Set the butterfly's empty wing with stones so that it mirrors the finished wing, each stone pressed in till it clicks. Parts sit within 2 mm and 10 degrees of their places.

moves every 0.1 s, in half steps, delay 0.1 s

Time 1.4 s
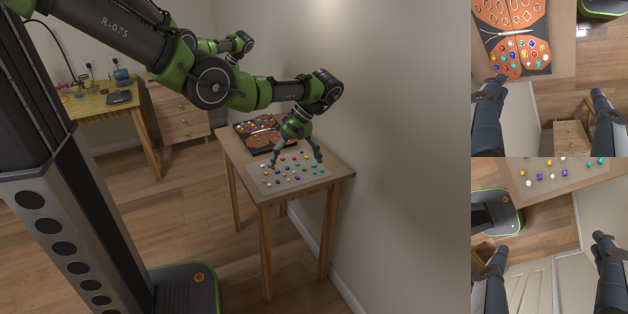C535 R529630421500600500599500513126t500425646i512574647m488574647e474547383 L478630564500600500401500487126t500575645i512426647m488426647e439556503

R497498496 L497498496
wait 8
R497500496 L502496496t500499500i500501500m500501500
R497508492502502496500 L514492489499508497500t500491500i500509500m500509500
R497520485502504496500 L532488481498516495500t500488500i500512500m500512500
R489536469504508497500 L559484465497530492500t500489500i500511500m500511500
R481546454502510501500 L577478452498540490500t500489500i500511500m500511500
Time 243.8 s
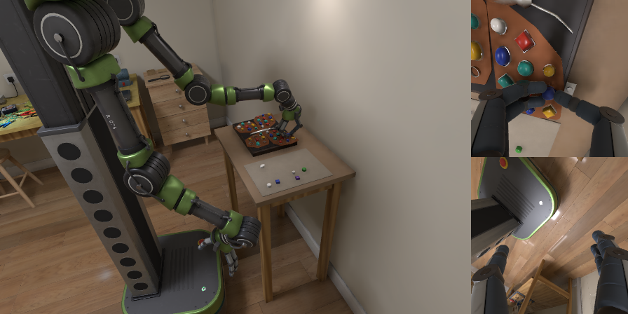C535 R458719401470595504580528447126t500425646i512574647m488574647e423616400 L541674529488599494589514543010t500514629i512487631m488487631e447604516

Lt500503500i500497500m500496500
hold
Lt500502500
Li500499500
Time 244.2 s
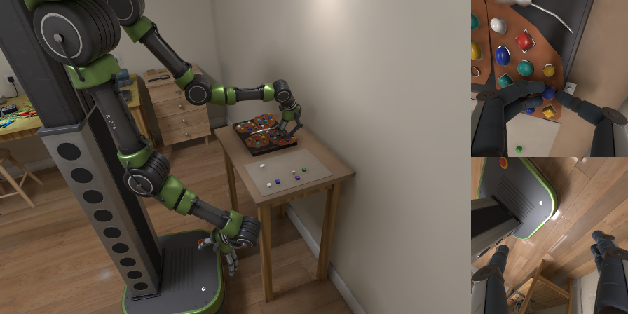C535 R458719401470595504580528447126t500425646i512574647m488574647e423616400 L541674529488599494589514542016t500517629i512485631m488484631e447604516

hold
Lt500501500
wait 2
L498486499499500502500
L496474498t500501501
L488466494498500504500t500499501i500499500m500499500
L474470489497500505500
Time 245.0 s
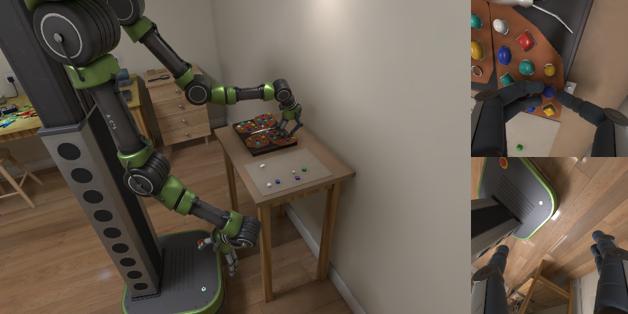C535 R458719401470595504580528447126t500425646i512574647m488574647e423616400 L541672529487599494589514542018t500519629i512484631m488483631e446604516

L469482486t500499500
L472494488498500504500
L481508493
L490516497
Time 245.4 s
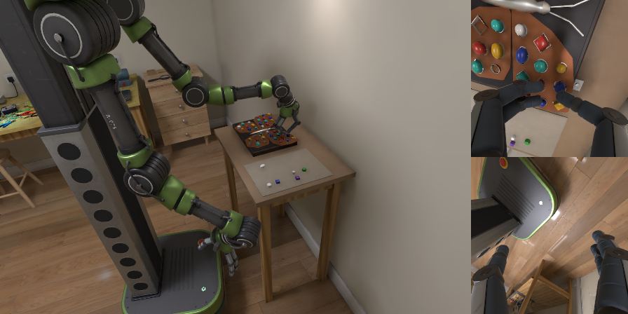C535 R458719401470595504580528447126t500425646i512574647m488574647e423616400 L537669527485599493589517542018t500518629i512483631m488483631e443606515

L497524501
L499526502
L501526503
L501528503t500504503
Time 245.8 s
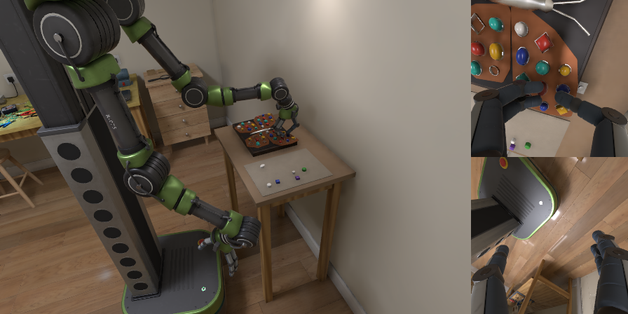C535 R458719401470595505580528447126t500425646i512574647m488574647e423616400 L536672527485599493589517542014t500514626i512483631m488483631e444605515

L499526502t500506505
L497526501t500508506
Lt500510508m500501500
L494520499t500512509m500501500
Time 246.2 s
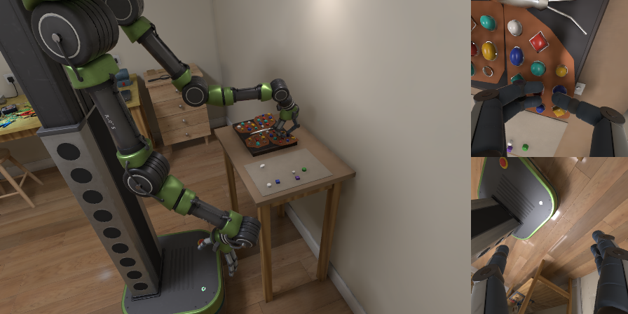C535 R458719401470595505580528447126t500425646i512574647m488574647e423616400 L537673527486599493589516542012t500511624i512483631m488482631e445605516

L488500496t500514510
L487480495t500516511
L496472503t500516510
L511474510t500514508
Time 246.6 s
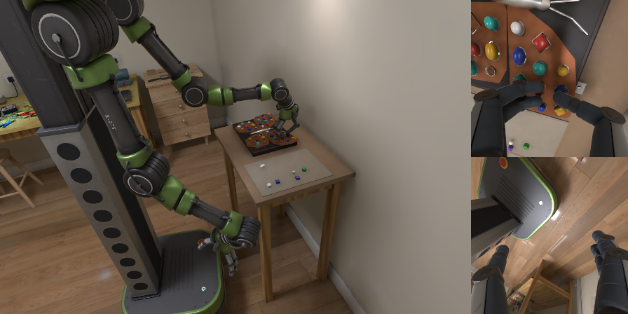C535 R458719401470595505580528447126t500425646i512574647m488574647e423616400 L536672527485599493589516542015t500515628i512483631m488483631e443606515

L519480516t500511505
L516490513t500500499
L509494509t500492495
L503496504t500491495
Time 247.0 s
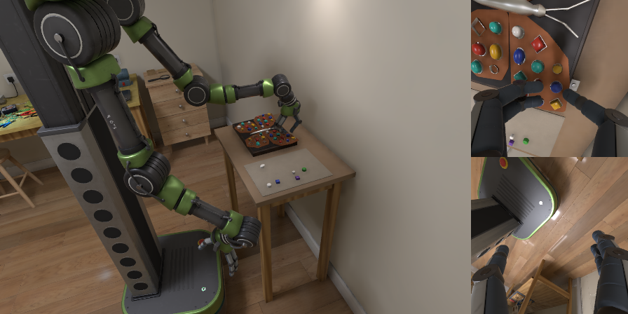C535 R458719401470595504580528447126t500425646i512574647m488574647e423616400 L539669528484598492589517542027t500528635i512483631m488483631e446604516

Lt500494496
Lt500497498
hold
hold
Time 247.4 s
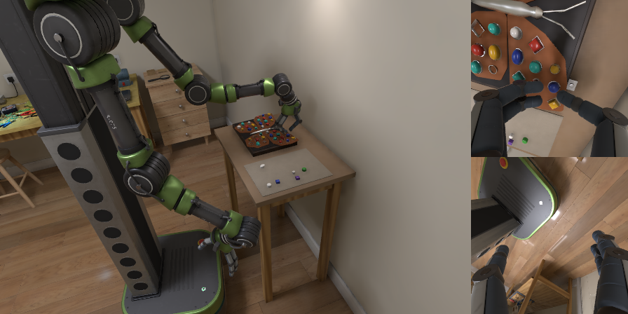C535 R458719401470595504580528447126t500425646i512574647m488574647e423616400 L539668529484598492589517542018t500518630i512483631m488483631e446604516

L499498481t500498499i500502499m500501499
L497500462502502496500t500494497i500505497m500504498
L495500432503504495500t500498499i500502499m500502499
L494500411504504493500t500494497i500505498m500505498
L495498389502504492500t500501502i500499501m500500501
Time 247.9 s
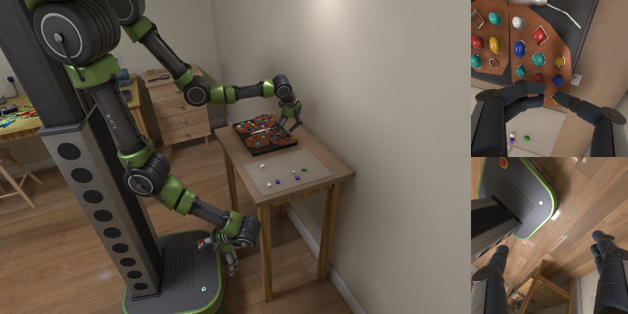C535 R458719401470595504580528447126t500425646i512574647m488574647e423616400 L539668524485599493590516542012t500515628i512486629m488485629e445605514

L495500376502504492500t500502502
L495506367503506490500m500498502
L493518366505506491500
L493532366505506491500
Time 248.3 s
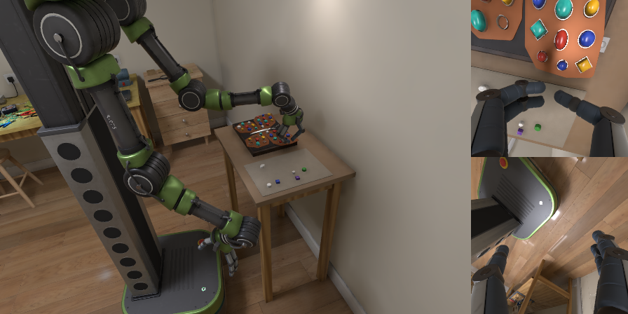C535 R458719401470595504580528447126t500425646i512574647m488574647e423616400 L539669502491599496591510539013t500516629i512486630m488486630e442606506

L493540366502506492500
L494534373502506492500
L495522385502506492500
L495510405502504492500
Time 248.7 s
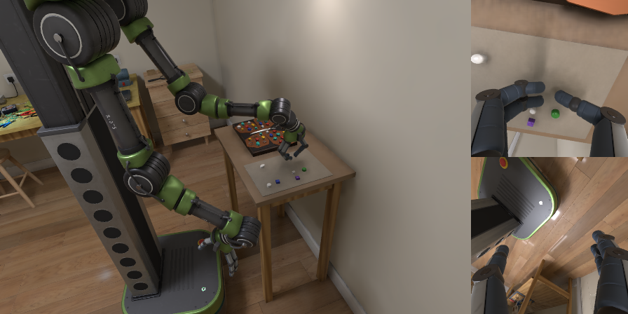C535 R458719401470595504580528447126t500425646i512574647m488574647e423616400 L538675480495600498593505536013t500516629i512486630m488485631e442605498

L497504424502504492500
L495502448501504494500
L497500467500502496500
L498500483
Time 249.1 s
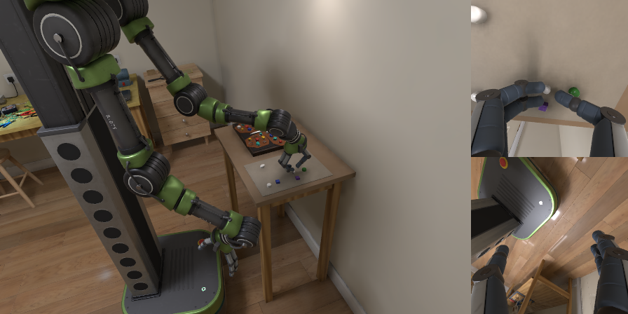C535 R458719401470595505580528447126t500425646i512574647m488574647e423616400 L537676467499600500594501534013t500516629i512486630m488485631e443604493

hold
hold
hold
hold
hold
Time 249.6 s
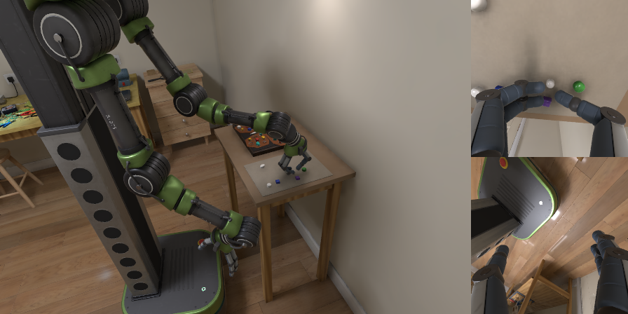C535 R458719401470595505580528447126t500425646i512574647m488574647e423616400 L537676466500600499594501534013t500516629i512486630m488485631e443604493

hold
hold
hold
L498498504
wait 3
L499508502501502498500
L499516502
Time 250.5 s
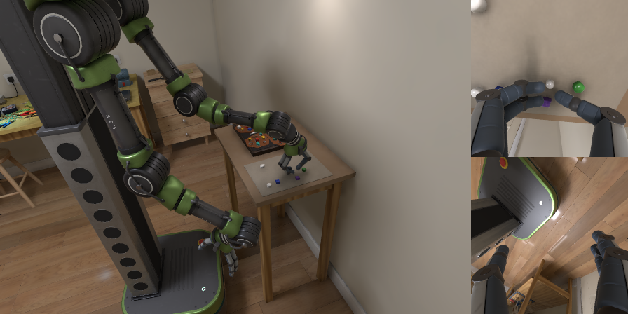C535 R458719401470595505580528447126t500425646i512574647m488574647e423616400 L538676466500600499594501534013t500516629i512486630m488485631e443604493

L499524502
L497524501
L497520501
L497514501
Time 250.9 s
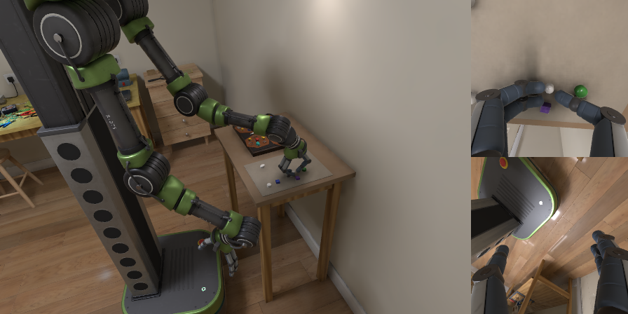C535 R458719401470595505580528447126t500425646i512574647m488574647e423616400 L538681466500600500594500533013t500516629i512486630m488485631e443604493

L497508501
hold
hold
Lt500497501i500504500m500504500
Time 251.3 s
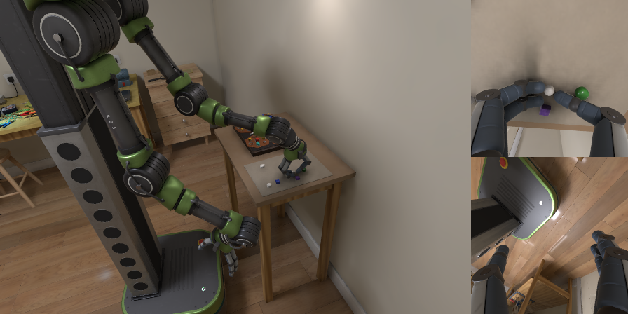C535 R458719401470595505580528447126t500425646i512574647m488574647e423616400 L538681466501600500594499533013t500515628i512486630m488485631e444603493

Lm500505500
Lt500496501i500504500
Lt500500501i500500499m500500499
Lt500501500i500500499
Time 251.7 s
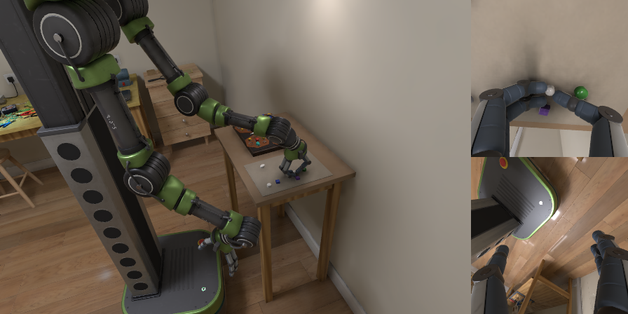C535 R458719401470595505580528447126t500425646i512574647m488574647e423616400 L538681466501600500594499533007t500513629i512488631m488490631e444603493

Lt500499500i500502500m500501500
Li500502500
L495504502
hold
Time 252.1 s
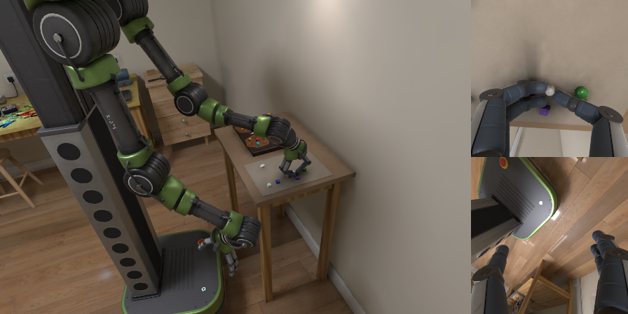C535 R458719401470595505580528447126t500425646i512574647m488574647e423616400 L538681466501600500594499533007t500513628i512488631m488490630e444603493

hold
L495502502
hold
L495500502
hold
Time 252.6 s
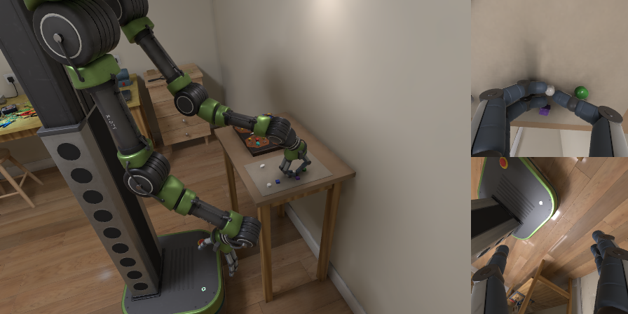C535 R458719401470595505580528447126t500425646i512574647m488574647e423616400 L538681466501600500594499533006t500513629i512488631m488490630e444603493

L495494502
L496488503
L497482501
L498476504500498500500
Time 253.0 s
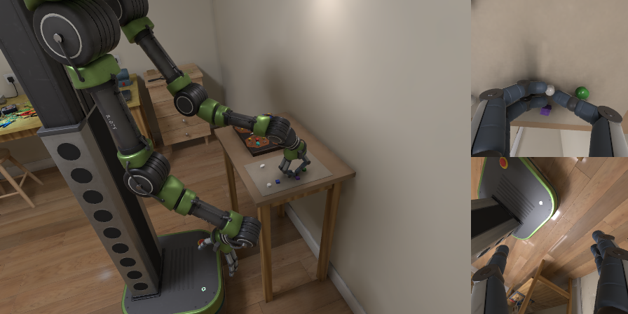C535 R458719401470595505580528447126t500425646i512574647m488574647e423616400 L537681466500600500594500533006t500513629i512488631m488490630e443604493

L492474516500492500500
L483472532500482500500
L473478556499472502500
L463484575498464504500
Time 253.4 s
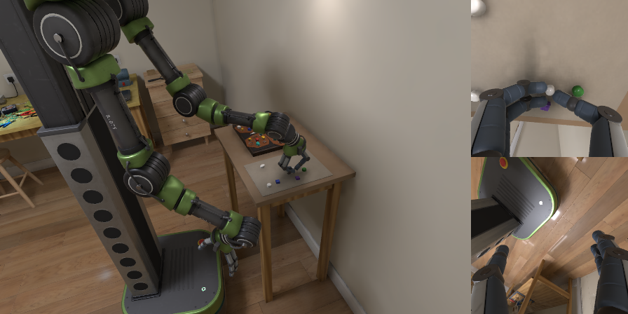C535 R458719401470595505580528447126t500425646i512574647m488574647e423616400 L536676469500600500592500538006t500513629i512488631m488490630e440606495

L456486594498460504500
L450482605498458504500
L448470613498458504500
L445462614498456504500
